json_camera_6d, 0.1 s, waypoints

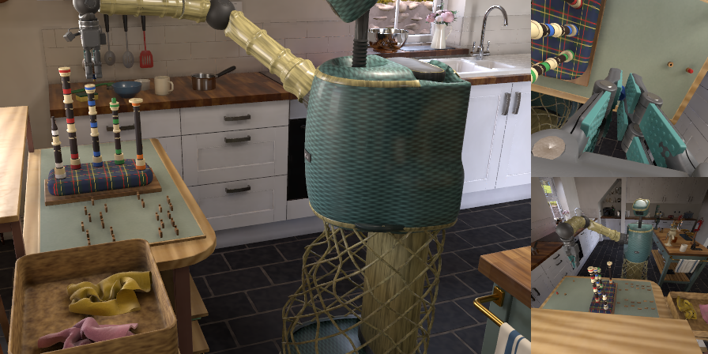R -582 -354 1937, -1 93 37, -34 -35 87, 8. Base. Camera 741, 1 -93 -36
{"arm": {"position": [-0.582, -0.354, 1.937], "rotation": [-0.939, 0.114, -0.323, -0.342, -0.348, 0.873], "gripper": 0.008}, "base": [0.000, 0.000, 0.000]}

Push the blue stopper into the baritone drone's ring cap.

{"arm": {"position": [-0.556, -0.378, 1.862], "rotation": [-0.942, 0.112, -0.315, -0.334, -0.349, 0.875], "gripper": 0.000}, "base": [0.000, 0.000, 0.000]}
